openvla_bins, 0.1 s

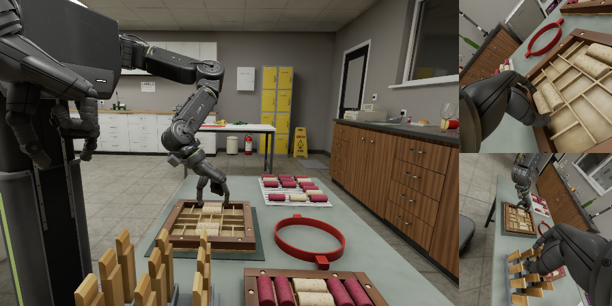R -183 2 259, -1 98 21, 64 -15 75, 15, tips 12 20 104, 13 60 105, 5 36 62, -9 34 55, -18 32 50. L -43 134 635, -2 98 21, -100 -3 2, 36, tips 13 -5 105, 13 -71 105, 6 -38 53, -8 -35 47, -18 -35 43. Base. Camera 301, 2 -98 -21

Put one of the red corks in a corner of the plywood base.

128 128 128 128 128 128 49 128 128 128 128 128 128 128 128 128 128 128 128 128 128 128 129 121 127 128 128 128 114 127 128 128 128 128 128 128 129 129 128 129 128 128 129 129 128 128 128
